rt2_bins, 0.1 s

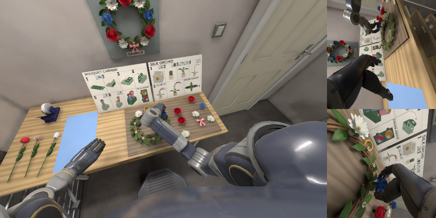R 486 -119 75, 0 -53 -85, 100 0 0, 44, tips 15 17 125, 24 77 126, 6 75 125, -10 41 59, -22 41 54. L 324 291 134, 64 24 -73, -44 89 -9, 96, tips 15 12 123, 21 -106 124, 4 -106 125, -13 -107 122, -28 -104 102. Base. Head -15 55. Camera 102 -18 709, 55 -15 -82, -26 -97 0

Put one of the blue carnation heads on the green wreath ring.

0 128 128 128 128 128 128 97 128 124 128 128 132 128 128 132 128 128 128 129 128 128 129 128 128 128 128 128 128 0 128 128 128 128 128 128 128 128 128 128 128 128 128 128 128 128 128 128 128 128
